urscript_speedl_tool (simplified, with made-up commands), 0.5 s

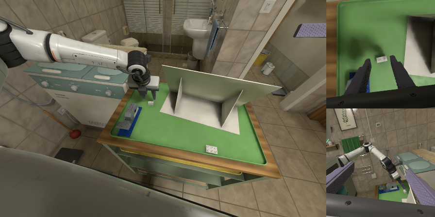R 294 50 223, -97 7 23, 24 34 91, 128. L -76 416 435, 3 93 38, 99 1 -10, 48. Base. Head 15 50. Camera 498, 0 77 64, 100 0 0

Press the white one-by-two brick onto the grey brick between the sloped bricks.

right: speedl(in_tool([0.000, 0.000, 0.000, 0.00, 0.00, 0.00]), a=5)
right: rq_move(0)
left: speedl(in_tool([0.001, 0.004, 0.050, 0.04, 0.08, -0.12]), a=5)
left: rq_move(160)
set_base([0.000, 0.000, 0.000])
set_head([0.00, 0.00])
